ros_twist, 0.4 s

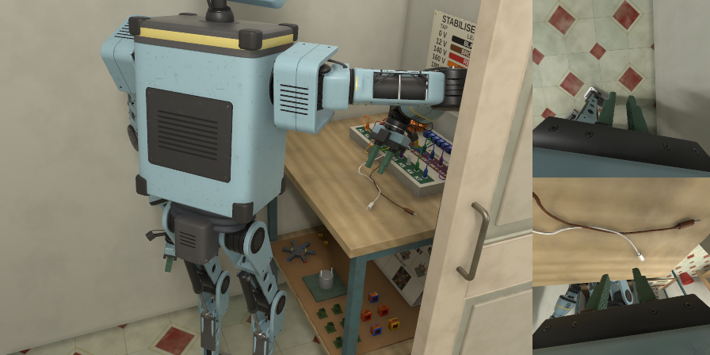R 283 -363 914, -49 25 -84, -46 -89 1, 40. L 33 288 474, -15 21 -97, 88 47 -4, 20. Base. Camera -1049 -660 1682, 76 38 -52, 44 -90 -2

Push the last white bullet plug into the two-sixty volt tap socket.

right_twist: {linear: {x: -0.155, y: -0.036, z: -0.058}, angular: {x: 0.27, y: 0.77, z: 0.71}}
right_gripper: {position: 0.040}
left_twist: {linear: {x: 0.000, y: 0.000, z: 0.000}, angular: {x: 0.00, y: 0.00, z: 0.00}}
left_gripper: {position: 0.020}
cmd_vel: {linear: {x: 0.000, y: 0.000}, angular: {z: 0.000}}
